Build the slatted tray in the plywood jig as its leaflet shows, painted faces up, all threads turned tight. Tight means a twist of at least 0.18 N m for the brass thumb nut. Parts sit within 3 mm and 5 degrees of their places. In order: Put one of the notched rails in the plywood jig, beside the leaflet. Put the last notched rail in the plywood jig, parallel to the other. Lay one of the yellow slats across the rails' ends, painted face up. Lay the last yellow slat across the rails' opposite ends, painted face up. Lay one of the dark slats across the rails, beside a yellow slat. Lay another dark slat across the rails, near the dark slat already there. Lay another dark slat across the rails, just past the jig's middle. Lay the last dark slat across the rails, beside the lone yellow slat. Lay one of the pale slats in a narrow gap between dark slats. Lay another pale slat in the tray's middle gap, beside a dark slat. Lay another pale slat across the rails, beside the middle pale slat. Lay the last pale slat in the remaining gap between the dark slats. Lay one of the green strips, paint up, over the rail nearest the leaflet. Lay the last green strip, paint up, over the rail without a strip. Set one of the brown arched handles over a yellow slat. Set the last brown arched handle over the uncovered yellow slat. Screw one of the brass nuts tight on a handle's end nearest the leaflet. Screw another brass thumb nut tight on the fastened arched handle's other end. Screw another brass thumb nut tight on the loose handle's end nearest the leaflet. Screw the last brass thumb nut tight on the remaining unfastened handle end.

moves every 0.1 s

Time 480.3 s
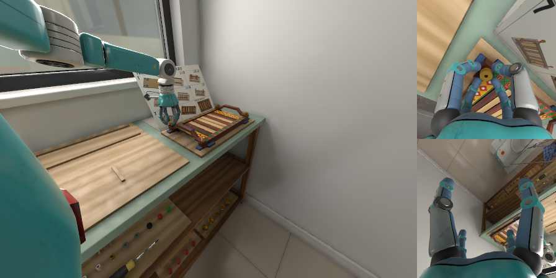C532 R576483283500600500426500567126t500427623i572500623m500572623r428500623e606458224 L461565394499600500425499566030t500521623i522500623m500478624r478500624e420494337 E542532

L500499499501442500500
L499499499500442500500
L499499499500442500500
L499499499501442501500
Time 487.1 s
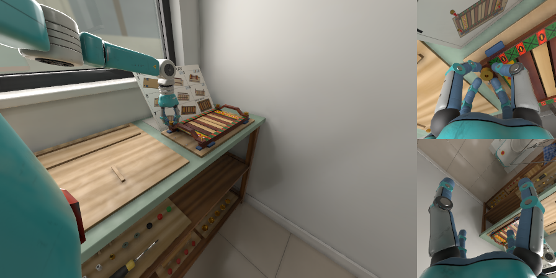C532 R576483283500600500426500567126t500427623i572500623m500572623r428500623e606458224 L462565394500600500542500591029t500521623i521500623m500479623r479500623e421493337 E542532

L500498499501442500500
L500498499501442500500
L499498499501442500500
L500499499501442501500
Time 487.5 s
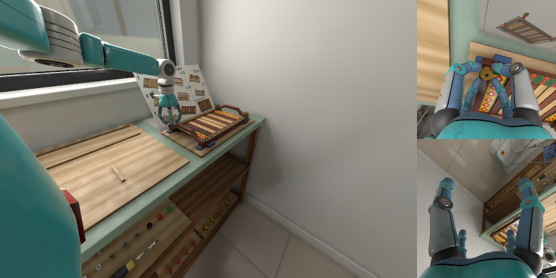C532 R576483283500600500426500567126t500427623i572500623m500572623r428500623e606458224 L462565394500600500470500595029t500521623i521500623m500478623r478500623e420494337 E542532

L500499500501442501500
L500499500500442500500
L499499499500442500500
L499498499501442500500
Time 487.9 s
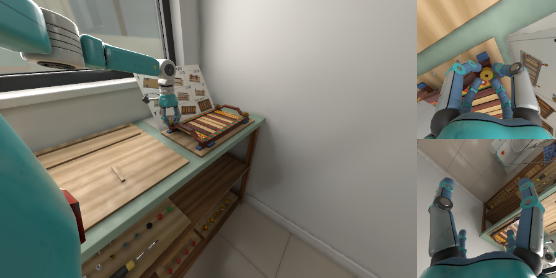C532 R576483283500600500426500567126t500427623i572500623m500572623r428500623e606458224 L462565394500600500404500529029t500521623i521500623m500478623r479500623e421495336 E542532

L500498499501442501500
L499498499500442501500
L500499500500442500500
L499499500501456500500
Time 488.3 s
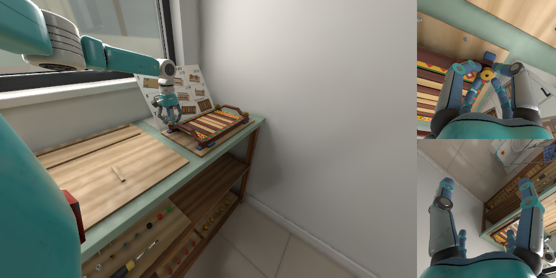C532 R576483283500600500426500567126t500427623i572500623m500572623r428500623e606458224 L462565394500600499410500457029t500521623i521500623m500478623r478500623e421495336 E542532

L499499499501479500500
hold
hold
Lm500501500
L500498500500501500500t500496500i496500500m500505500r504500500
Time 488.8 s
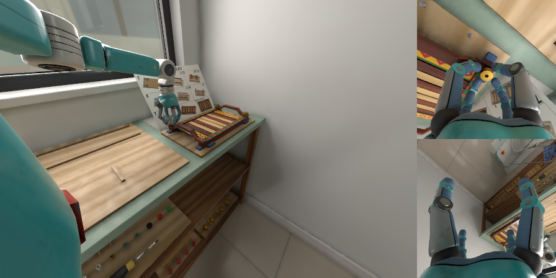C532 R576483283500600500426500567126t500427623i572500623m500572623r428500623e606458224 L462565394500600500419500441029t500521623i521500623m500479623r478500623e420496336 E542532

L500498500500502500500
L500499499500504500500t500496500m500505500r504500500
L499499499500506500500t500496500i496500500m500505500r504500500
L499499499500513500500t500498500i496500500m500505500r504500500
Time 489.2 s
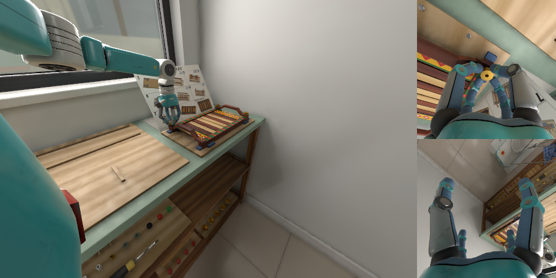C532 R576483283500600500426500567126t500427623i572500623m500572623r428500623e606458224 L462565394500600500417500444021t500518623i517500623m500483623r482500623e421495336 E542532

L500499499500523500500t500501500m500500499r505500500
L500499499499537500500t500495498i494500497m500508496r507500497
L499499499499548500500t500486493i483500490m500520489r518500490
L499499499499553499500t500483491i479500487m500523486r522500486
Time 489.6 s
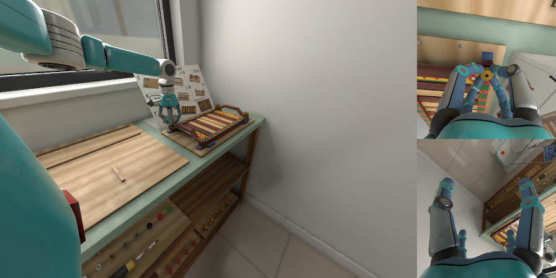C532 R576483283500600500426500567126t500427623i572500623m500572623r428500623e606458224 L462565394499600500400499492017t500516623i515500622m500485623r484500623e421495336 E542532

L499499499500554499500m500522487
L500499499500554499500m500522487
L500498499499554500500i479500487m500523486r521500487
L500498500499554500500t500484491r522500486
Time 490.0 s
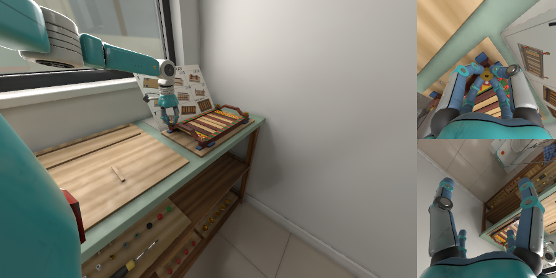C532 R576483283500600500426500567126t500427623i572500623m500572623r428500623e606458224 L462565394500600500425500566016t500515623i515500622m500486623r485500622e421494337 E542532

L500499500500555500500i478500487
L500499499500555499500i477500486m500524485r523500486
L500499499499554499500t500483490i477500485m500525484r523500485
L500499500499554499500i476500485r524500485
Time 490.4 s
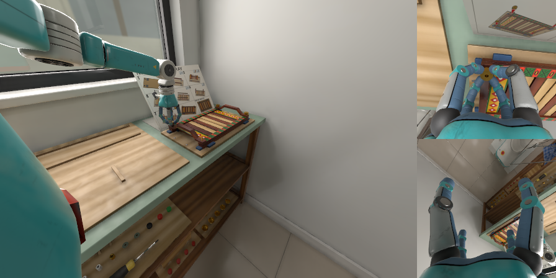C532 R576483283500600500426500567126t500427623i572500623m500572623r428500623e606458224 L462565394500600500495500600016t500515622i515500622m500486623r485500622e421493337 E542532

L500498499500554500500i476500484m500526483r524500484
L500498499500554500500t500481488i473500482m500528481r527500482
L500499500499555499500t500480488i472500481m500529480r528500481
L500498500499554499500
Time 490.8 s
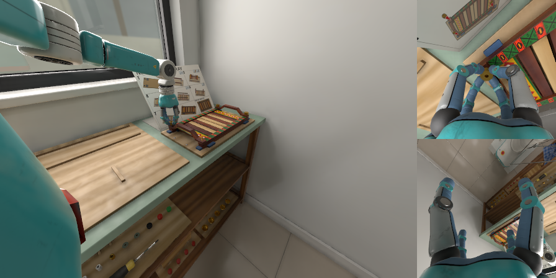C532 R576483283500600500426500567126t500427623i572500623m500572623r428500623e606458224 L462565394500600500568500573016t500515622i515500622m500485623r485500622e421492337 E542532

L500498499500554499500t500480488
L500499499500554499500
L500498499499554500500
L500498499499554500500
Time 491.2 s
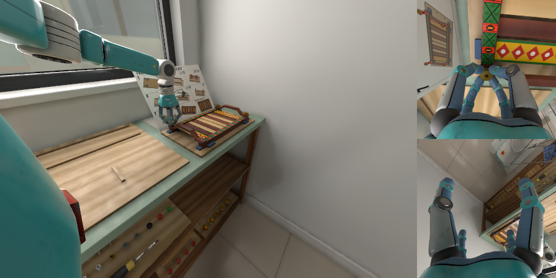C532 R576483283500600500426500567126t500427623i572500623m500572623r428500623e606458224 L462565394500600500600500503016t500515622i515500622m500486623r485500622e421491337 E542532

L500499499499555500500
L500498499500555499500
L500498499500554499500
L500499499499554500500
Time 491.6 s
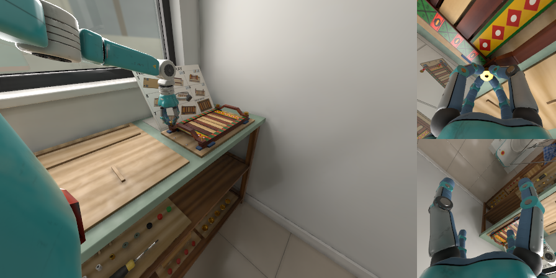C532 R576483283500600500426500567126t500427623i572500623m500572623r428500623e606458224 L462565394500600500572500430016t500515622i514500622m500486623r485500622e421491337 E542532

L500498499499554500500e501504499
L500498499499554499500
L499499499499554499500
L499498499500554500500
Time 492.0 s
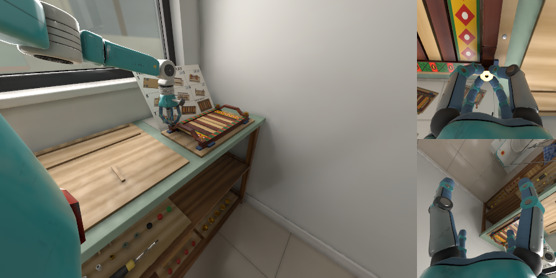C532 R576483283500600500426500567126t500427623i572500623m500572623r428500623e606458224 L462565394500600499510499401016t500515622i514500622m500486623r485500622e421492337 E542532

L499498499500551500500
L499498499500532500500
L499498499500512500500
hold
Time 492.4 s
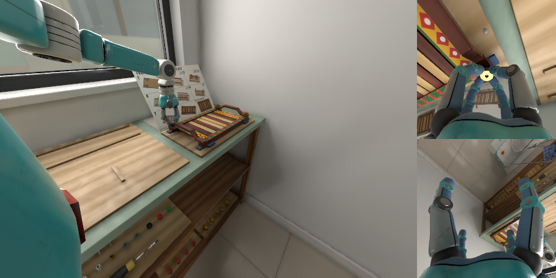C532 R576483283500600500426500567126t500427623i572500623m500572623r428500623e606458224 L462565394500600500453500412016t500515622i514500622m500486623r485500622e421491337 E542532

hold
L499498499500497500500t500485491i478500487m500523486r522500486
L499498499500493500500t500495497i492500496m500508496r508500496
L499498499500484500500t500501500i501500500m500499500r499500500
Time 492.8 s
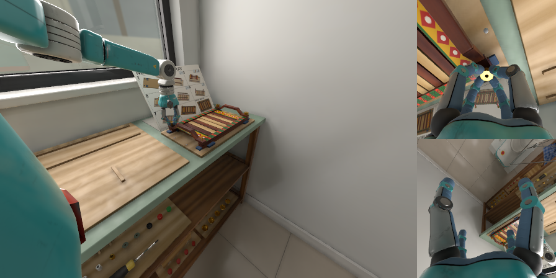C532 R576483283500600500426500567126t500427623i572500623m500572623r428500623e606458224 L462565394500600500457500410017t500515622i515500622m500485623r485500622e421491337 E542532

L499499499500474500500t500502500i502500500m500498500r498500500
L499499499500460500500t500503500i503500500m500497500r497500500
L500499499500449501500t500503500
L500498499501443501500i502500500m500498500r498500500
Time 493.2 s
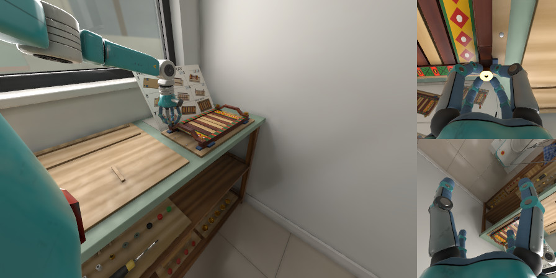C532 R576483283500600500426500567126t500427623i572500623m500572623r428500623e606458224 L462565394500600499511499401024t500519622i518500623m500482623r482500623e421492337 E542532

L500498500501442500500t500501500
L499498500501442500500
L499498499501442500500t500501500i502500500m500498500r499500500
L500498499501442501500m500498500r498500500
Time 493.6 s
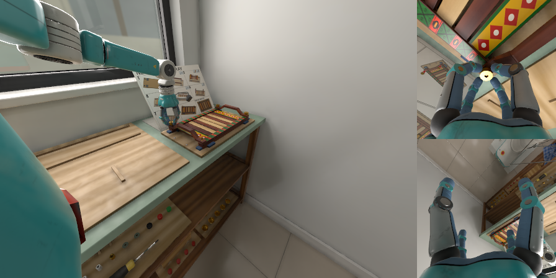C532 R576483283500600500426500567126t500427623i572500623m500572623r428500623e606458224 L462565394500600500576500435026t500520622i519500623m500481623r480500623e421492337 E542532

L500498499501442501500
L500498499501442500500
L499498500501442500500t500501500m500499500
L499499500501442500500t500501501i501500501
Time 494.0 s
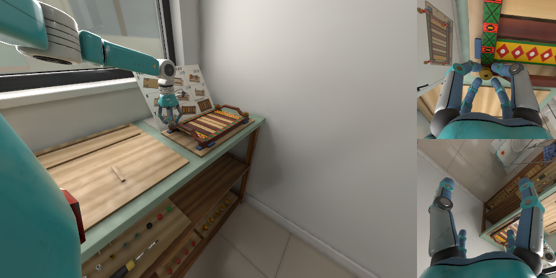C532 R576483283500600500426500567126t500427623i572500623m500572623r428500623e606458224 L462565394500600500597500525029t500521623i521500623m500479623r479500623e420492337 E542532

L500499499500441500500
L500499499500441500500
L499499499501442501500
L499499499501442501500
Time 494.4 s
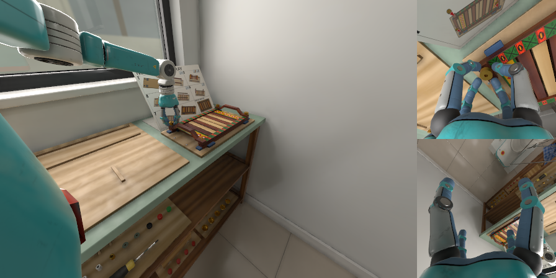C532 R576483283500600500426500567126t500427623i572500623m500572623r428500623e606458224 L462565394500600500544500590030t500522623i522500624m500478623r479500623e421493337 E542532

L499498499501442500500
L499498500501442500500
L499498500500442501500
L500499499500442500500
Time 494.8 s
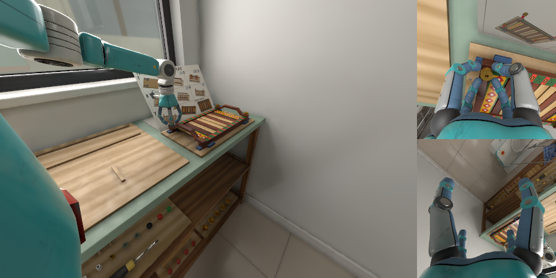C532 R576483283500600500426500567126t500427623i572500623m500572623r428500623e606458224 L461565394500600500461500592030t500522623i522500624m500478623r479500623e421493337 E542532

L501499499501442500500
L500499499501442501500
L499498499500442501500
L499498500501442500500e500505499
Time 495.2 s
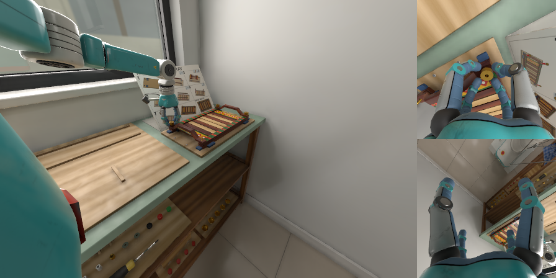C532 R576483283500600500426500567126t500427623i572500623m500572623r428500623e606458224 L462565394499600500405500531030t500522623i522500624m500478623r479500623e421494337 E542532

L500499500501442500500
L500499499500442500500
L499498499500446500500
L499499499501465500500
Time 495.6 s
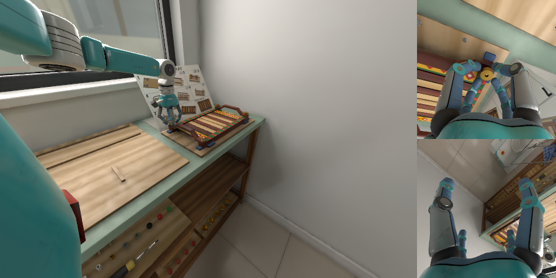C532 R576483283500600500426500567126t500427623i572500623m500572623r428500623e606458224 L462565394500600500413500451030t500522623i522500624m500478623r479500623e421496336 E542532

hold
L500498500500498500500
hold
hold
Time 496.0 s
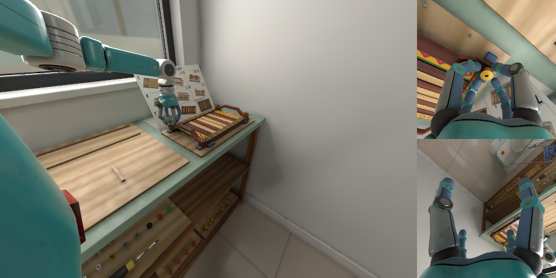C532 R576483283500600500426500567126t500427623i572500623m500572623r428500623e606458224 L462565394500600500419500441030t500522623i522500624m500478623r479500623e421496336 E542532

L499499499500501500500t500495500i495500500m500504500r503500501
L499499499500502500500t500494500i494500500m500505500r504500501
L499498499500504500500t500494500i494500500m500505500r505500500
L500498499500506500500t500494500i494500500m500505500r506500500
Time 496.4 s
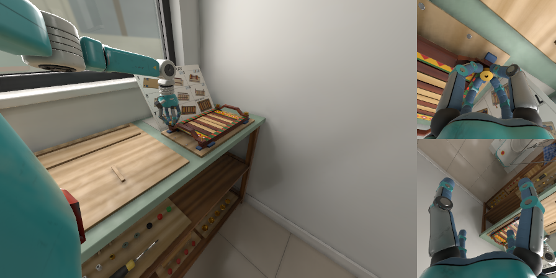C532 R576483283500600500426500567126t500427623i572500623m500572623r428500623e606458224 L462565394500600500418500443021t500517624i517500624m500482623r482500624e421496336 E542532

L500498500500513500500t500499500i494500500m500506500r506500500
L500499500500523500500t500495497i493500496m500507497r507500497
L500499500500537500500t500486492i481500488m500518489r518500489
L500499499500548499500t500478486i471500479m500527481r528500480
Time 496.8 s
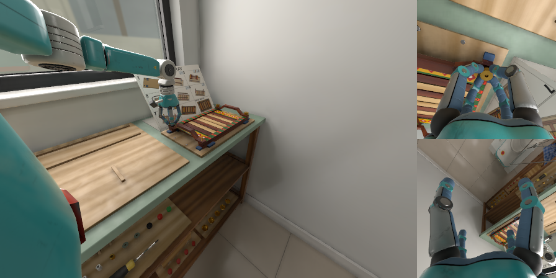C532 R576483283500600500426500567126t500427623i572500623m500572623r428500623e606458224 L462565394499600500403499474018t500515623i515500623m500484623r484500623e421495336 E542532

L500499499499553499500t500477485i469500478m500529479r530500478
L500498499499554500500m500528480r529500479
L500498499500554500500t500478486i470500479r529500480
L500498499500554499500
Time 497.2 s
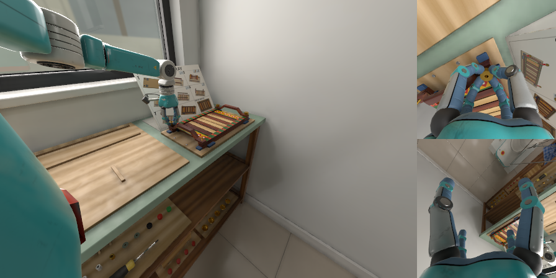C532 R576483283500600500426500567126t500427623i572500623m500572623r428500623e606458224 L462565394499600500413499550016t500514623i514500623m500485622r485500622e421494336 E542532

L500498499499554499500
L500498499499554500500
L500498499500555500500
L500498499500555499500
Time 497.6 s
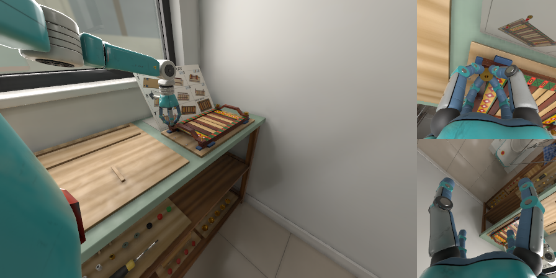C532 R576483283500600500426500567126t500427623i572500623m500572623r428500623e606458224 L462566394500600500475500597016t500514623i515500623m500485622r485500622e421493337 E542532

L500498499499554499500
L500498499499554500500
L500498499500554500500
L500498499500554499500
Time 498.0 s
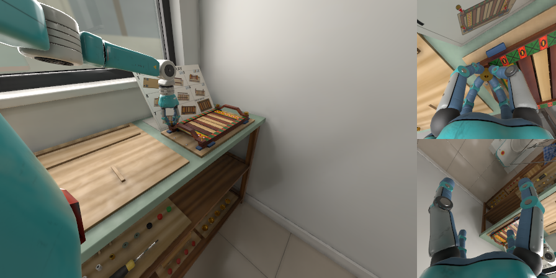C532 R576483283500600500426500567126t500427623i572500623m500572623r428500623e606458224 L462566394500600500552500585016t500514623i515500623m500485622r485500622e421492337 E542532

L500498499499554499500
L500498499499554500500
L500498499499554500500
L499498499500554499500
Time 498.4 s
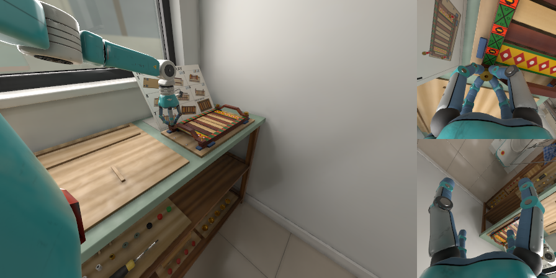C532 R576483283500600500426500567126t500427623i572500623m500572623r428500623e606458224 L462566394500600500597500523016t500514623i515500623m500485622r485500623e421492337 E542532

L499498499500554499500
L499498499499555500500
L499498499499554500500
L499498499500554500500
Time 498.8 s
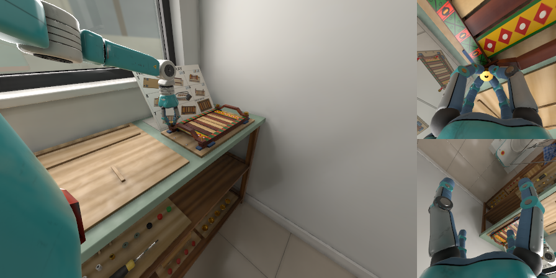C532 R576483283500600500426500567126t500427623i572500623m500572623r428500623e606458224 L462566394500600500584500446016t500514623i514500623m500485622r485500623e421491337 E542532

L499498499500554500500
L499498499499554500500
L499498499499554500500
L499498499499554499500
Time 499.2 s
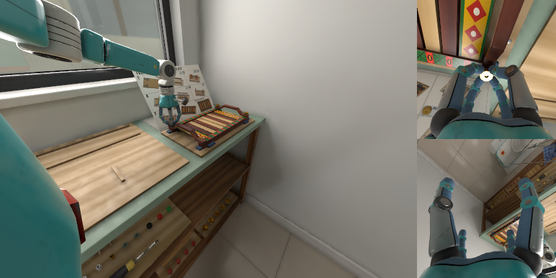C532 R576483283500600500426500567126t500427623i572500623m500572623r428500623e606458224 L462566394500600500520500402016t500514623i514500623m500485622r485500623e421491338 E542532

L499498499500555499500
L499498499500551500500
L500498499500532500500
L500498500500512500500
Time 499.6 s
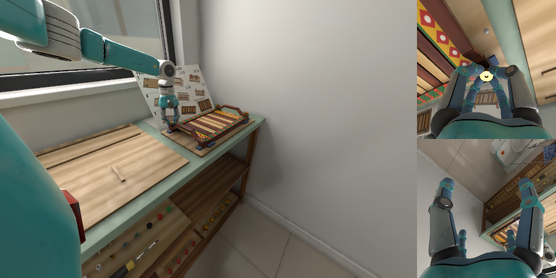C532 R576483283500600500426500567126t500427623i572500623m500572623r428500623e606458224 L462566394500600500455500411016t500514623i514500623m500485622r485500623e421490338 E542532

hold
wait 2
Li470501479r529501480
L500498499500498500500t500489494i484501491m500516491r516501491
L500498499500496500500t500499500i499500500m500501500r501500500
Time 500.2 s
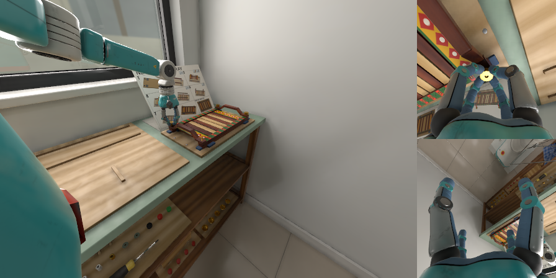C532 R576483283500600500426500567126t500427623i572500623m500572623r428500623e606458224 L462566394500600500454500411016t500514623i515500623m500485622r485500623e421490338 E542532

L499498500500489500500t500502500i501500500m500499500r499500500
L499498500500480500500t500502500i502500500m500498500r498500500
L499499499500467500500t500503499i503500499m500497499r497500499
L500499499501454500500t500504500i505500500m500496500r496500500e499505499
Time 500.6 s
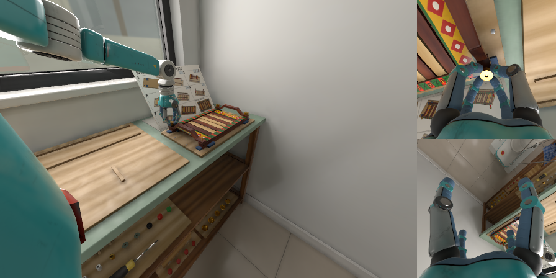C532 R576483283500600500426500567126t500427623i572500623m500572623r428500623e606458224 L462565394500600500482500402022t500518623i518500623m500482623r482500623e421490338 E542532

L500499499501445501500t500504500i505500500m500496500r496500500
L500499499500442501500i503500500
L499498500501442500500
L499498500501442500500
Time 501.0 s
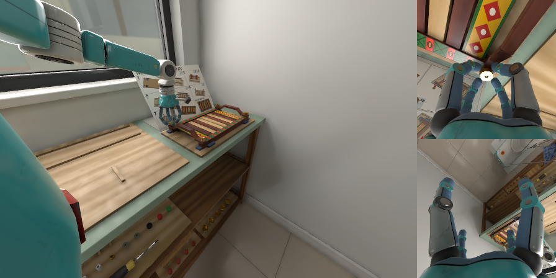C532 R576483283500600500426500567126t500427623i572500623m500572623r428500623e606458224 L462565394500600500560500420030t500522623i522500623m500479623r478500623e421492337 E542532

L498498499501442500500
L499498499500442500500
L500498499500442501500
L500499499501442501500
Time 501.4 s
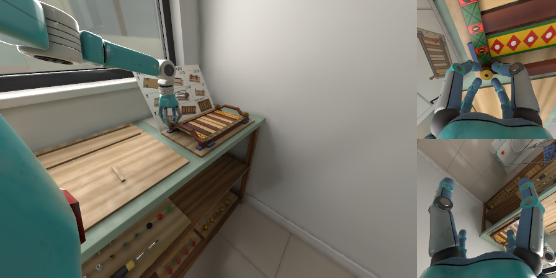C532 R576483283500600500426500567126t500427623i572500623m500572623r428500623e606458224 L461565394500600500599500483030t500522623i522500623m500478623r478500623e421492337 E542532

L500499500501442500500
L499498500501442500500
L499498499501442501500
L500499499501442501500
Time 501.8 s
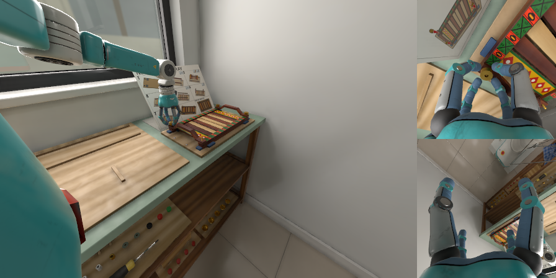C532 R576483283500600500426500567126t500427623i572500623m500572623r428500623e606458224 L462565394500600500571500571030t500522623i522500623m500478623r478500623e421492337 E542532

L500499499501442500500
L499499499501441500500
L499498499500441500500
L499498499500442500500
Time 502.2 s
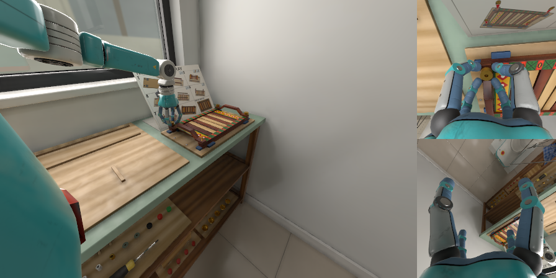C532 R576483283500600500426500567126t500427623i572500623m500572623r428500623e606458224 L462565394500600500492500600030t500522623i522500623m500478623r478500623e421493337 E542532

L500499500500442501500
L500499500501442501500
L500498499501442500500
L499499499501442500500
